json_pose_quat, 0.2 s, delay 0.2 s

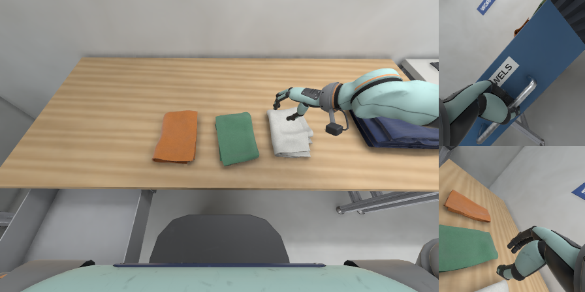R 454 -189 990, 18 18 -97, 68 69 25, 35, tips 13 15 104, 18 63 105, 4 63 105. L -70 486 675, 37 0 -93, -93 0 -37, 0, tips 14 -38 103, 17 -44 104, 6 -39 104. Base. Head 0 53. Camera 128 1 1351, 50 0 -87, 0 -100 0
{"right": {"position": [0.454, -0.189, 0.990], "rotation": [0.050, 0.378, 0.917, 0.118], "gripper": 0.035, "thumb": [0.013, 0.015, 0.104], "index": [0.018, 0.063, 0.105], "middle": [0.004, 0.063, 0.105]}, "left": {"position": [-0.070, 0.486, 0.675], "rotation": [0.133, -0.693, 0.696, -0.133], "gripper": 0.000, "thumb": [0.014, -0.038, 0.103], "index": [0.017, -0.044, 0.104], "middle": [0.006, -0.039, 0.104]}, "base": [0.000, 0.000, 0.000], "head": [0.000, 0.920]}

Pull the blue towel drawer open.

{"right": {"position": [0.454, -0.190, 0.990], "thumb": [0.013, 0.015, 0.105]}, "left": {"position": [-0.085, 0.486, 0.677], "rotation": [0.130, -0.693, 0.697, -0.131], "thumb": [0.015, -0.062, 0.089], "index": [0.017, -0.028, 0.095], "middle": [0.004, -0.032, 0.100]}}
